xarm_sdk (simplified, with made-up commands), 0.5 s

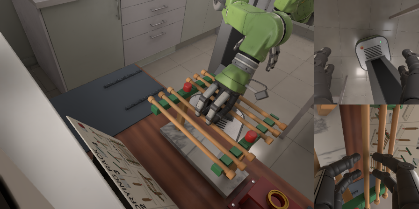R 707 51 226, 52 -21 -83, 78 -29 56, 21, tips 19 -18 146, 18 18 146, -18 19 147, -18 -19 147. L 301 96 213, 6 -13 -99, -30 -95 10, 126, tips 18 74 147, 18 -74 147, -18 -74 147, -18 74 147. Base. Camera 1111 96 652, -62 -31 -72, -50 87 5
right.set_servo_cartesian([707.1, 50.6, 225.8, 146.0, 0.3, 68.9])
right.set_gripper_position(139)
right.move_thumb(18.5, -18.4, 146.4)
right.move_index(18.4, 18.3, 146.4)
right.move_middle(-18.4, 18.6, 146.6)
right.move_ring(-18.4, -18.6, 146.8)
left.set_servo_cartesian([301.0, 96.2, 213.4, 174.2, -5.7, -17.3])
left.set_gripper_position(850)
left.move_thumb(18.4, 74.0, 146.6)
left.move_index(18.4, -74.1, 146.5)
left.move_middle(-18.4, -74.1, 146.5)
left.move_ring(-18.4, 74.1, 146.5)
base.move(0.0, 0.0, 0.0)

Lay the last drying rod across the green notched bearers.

right.set_servo_cartesian([668.9, 65.1, 297.6, 146.0, 0.4, 68.9])
right.move_thumb(18.5, -17.8, 146.4)
right.move_index(18.4, 17.8, 146.3)
right.move_middle(-18.4, 18.3, 146.6)
right.move_ring(-18.4, -18.2, 146.7)
left.set_servo_cartesian([300.9, 96.3, 213.4, 174.3, -5.8, -17.3])
base.move(0.0, -0.1, 0.0)
